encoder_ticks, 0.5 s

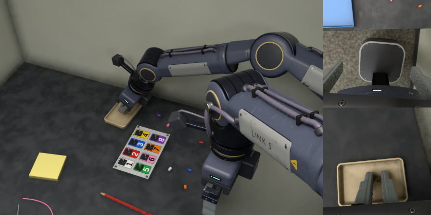R joints 8 81 9 32 -36 41 8, 782 -234 20, 46 0 -89, 0 -100 0, 13. L joints -33 17 -1 106 -18 68 40, 370 76 287, 0 0 -100, 0 -100 0, 110. Torso joints 534. Camera 258 502 928, 34 -62 -71, -88 -47 -1
2138,2971,2151,2411,1643,2512,2141,13,1676,2245,2031,3258,1844,2823,2500,110,534

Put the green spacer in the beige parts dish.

2096,2864,2110,2578,1629,2469,2233,17,1676,2244,2031,3258,1844,2823,2500,110,534
